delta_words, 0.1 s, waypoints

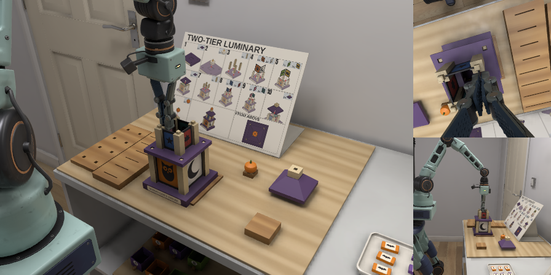R -109 460 822, 0 100 1, -82 0 57, 1. Base. Camera 1447, -1 53 85, 100 3 0

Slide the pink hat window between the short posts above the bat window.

R down 5 tipaway 0 close 1 B500500500
